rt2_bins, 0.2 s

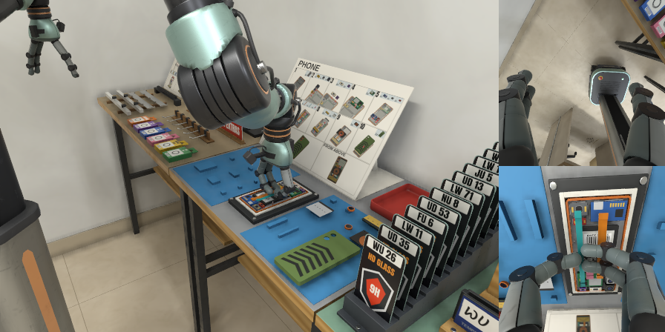R 310 -389 815, 0 0 -100, 64 77 0, 0, tips 0 -9 129, 12 7 130, -12 7 130. L 469 332 1027, 0 0 -100, 0 -100 0, 126, tips 0 75 145, 12 -74 147, -12 -74 147. Base. Camera -427 -546 1283, 85 26 -46, 29 -96 0

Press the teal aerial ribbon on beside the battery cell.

0 128 128 124 129 130 126 255 128 128 128 128 128 128 128 128 128 128 128 128 128 128 128 0 128 128 128 128 128 128 128 128 128 128 128 128
